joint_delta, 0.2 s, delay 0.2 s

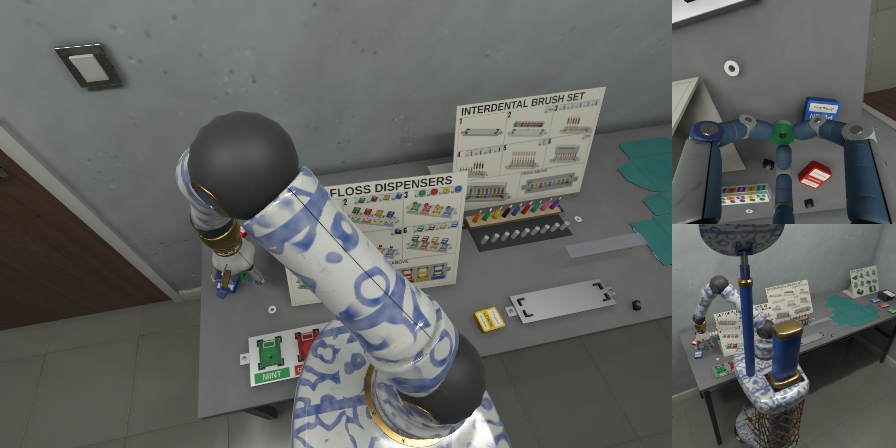R joints -48 41 -6 110 8 28 -12, 382 298 60, 1 0 -100, 67 74 1, 22, tips 0 -20 132, 16 9 133, -16 9 133. Torso joints 569. Base. Head -10 57. Camera 9 139 800, 54 -10 -83, -17 -98 0

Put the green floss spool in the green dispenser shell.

R415464526587472449514485t500503498i495498497m505498497
